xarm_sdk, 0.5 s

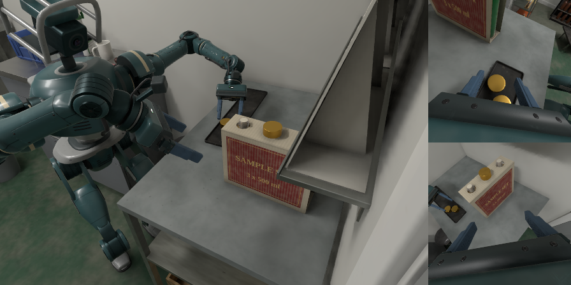R 589 21 287, 28 65 -71, 92 -39 1, 105. L 374 372 79, 44 -63 -64, -83 -56 -1, 66. Base. Camera 983 -248 656, -59 52 -63, 70 72 -6
right.set_servo_cartesian([589.3, 21.4, 287.4, 179.5, -45.1, 67.5])
right.set_gripper_position(811)
left.set_servo_cartesian([374.0, 371.9, 78.6, -179.5, -50.1, -56.1])
left.set_gripper_position(509)
base.move(0.0, 0.0, 0.0)

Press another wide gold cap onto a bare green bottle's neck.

right.set_servo_cartesian([589.4, 21.8, 287.1, 179.5, -45.1, 67.5])
left.set_servo_cartesian([378.5, 363.7, 35.4, -179.5, -50.1, -56.1])
base.move(0.0, 0.2, 0.0)
